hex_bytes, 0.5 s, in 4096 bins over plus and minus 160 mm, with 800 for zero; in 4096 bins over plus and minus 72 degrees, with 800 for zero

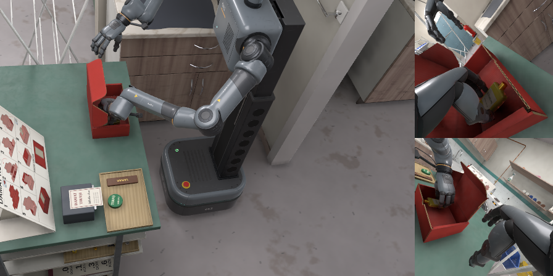R -155 1405 1437, -21 95 -24, -61 -31 -73, 84, tips 17 -3 124, 28 96 125, 6 97 125, -17 97 121. L -116 1535 1178, -21 98 -3, 29 3 -96, 41, tips 15 -10 123, 26 -69 125, 6 -66 124, -14 -61 121. Base. Camera 1580, 16 79 59, 98 -20 0

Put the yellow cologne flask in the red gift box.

80080080080080080020B8008008008008008008008008008008008008398058FE7FE7FC7FAB937FE7D27F980081B7FF80080E7FB800800800800800800
